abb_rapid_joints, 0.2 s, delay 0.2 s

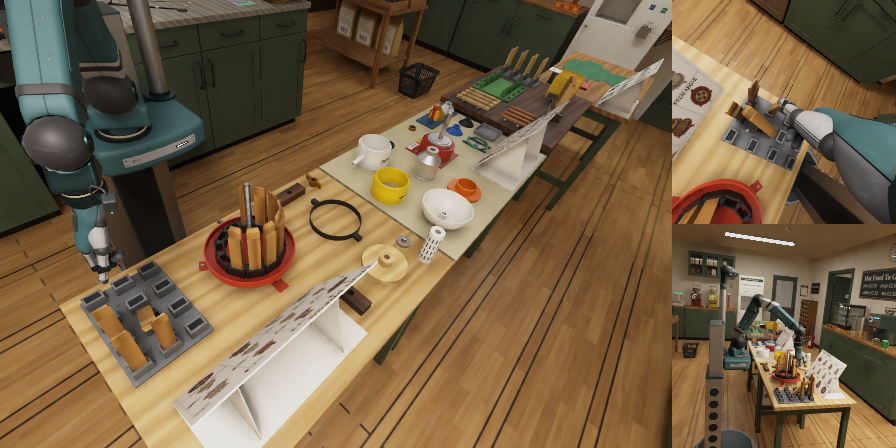R joints 28 17 109 54 77, 473 -182 1035, 16 58 -80, -21 -77 -60, 0, tips 64 96 80, 23 72 101, 5 75 107. Torso joints 649. Base. Camera 989 -294 1585, -38 59 -71, 75 65 13
MoveAbsJ [28.4,16.8,109.0,54.3,76.9], vmax, fine, tool0;
g_MoveTo 0.0;
Set_thumb [64.3,95.8,79.8];
Set_index [22.6,72.4,100.8];
Set_middle [4.6,75.2,106.8];
Set_torso [649.3];
Set_base [0.0,0.0,0.0];

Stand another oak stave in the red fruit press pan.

MoveAbsJ [31.1,20.6,104.4,55.3,117.1], vmax, fine, tool0;
Set_thumb [64.0,95.9,79.8];
Set_index [22.6,71.9,101.1];
Set_middle [4.6,75.3,106.8];
